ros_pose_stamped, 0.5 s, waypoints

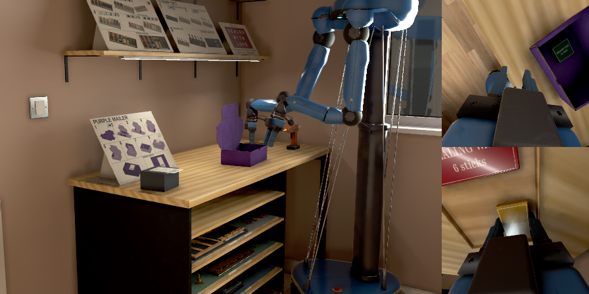R 389 -546 30, -1 0 -100, -16 -99 0, 54. L 432 78 120, 33 7 -94, 21 -98 0, 36. Base. Camera 971 2402 493, -13 -98 -16, -99 13 1
right_pose: {position: {x: 0.3888, y: -0.5459, z: 0.0304}, orientation: {x: -0.997, y: 0.079, z: 0.004, w: 0.001}}
right_gripper: {position: 0.0544}
left_pose: {position: {x: 0.4320, y: 0.0779, z: 0.1197}, orientation: {x: -0.979, y: -0.102, z: -0.173, w: 0.020}}
left_gripper: {position: 0.0357}
base: {forward: 0.0000, left: 0.0000, turn_left: 0.000}

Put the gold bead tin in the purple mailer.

right_pose: {position: {x: 0.3972, y: -0.3836, z: 0.1079}, orientation: {x: -0.990, y: -0.138, z: -0.040, w: -0.012}}
right_gripper: {position: 0.0518}
left_pose: {position: {x: 0.4319, y: 0.0780, z: 0.1195}, orientation: {x: -0.979, y: -0.102, z: -0.173, w: 0.020}}
